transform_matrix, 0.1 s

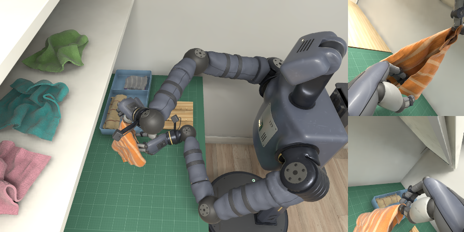R 632 -6 1132, 26 -28 -93, 57 -73 38, 0, tips 17 42 123, 23 56 125, 7 54 125, -10 43 56, -22 42 51. L 617 -31 963, 88 -40 -24, -41 -91 0, 24, tips 15 -27 125, 23 -66 126, 6 -67 126, -10 -40 66, -21 -40 59. Base. Camera 425 547 1840, 3 -63 -78, -100 -5 0
right matrix: 0.777 0.574 0.259 0.632 0.629 -0.727 -0.276 -0.006 0.030 0.377 -0.926 1.132; gripper: 0.000; thumb: 0.017 0.042 0.123; index: 0.023 0.056 0.125; middle: 0.007 0.054 0.125; ring: -0.010 0.043 0.056; little: -0.022 0.042 0.051
left matrix: 0.217 -0.415 0.884 0.617 -0.099 -0.910 -0.403 -0.031 0.971 0.000 -0.238 0.963; gripper: 0.024; thumb: 0.015 -0.027 0.125; index: 0.023 -0.066 0.126; middle: 0.006 -0.067 0.126; ring: -0.010 -0.040 0.066; little: -0.021 -0.040 0.059
base: 0.000 0.000 0.000

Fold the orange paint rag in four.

right matrix: 0.777 0.574 0.259 0.632 0.629 -0.727 -0.276 -0.006 0.030 0.377 -0.926 1.133; thumb: 0.016 0.050 0.120; index: 0.022 0.051 0.123; middle: 0.006 0.049 0.123; little: -0.021 0.042 0.051
left thumb: 0.015 -0.028 0.125; middle: 0.006 -0.066 0.126; little: -0.021 -0.040 0.058
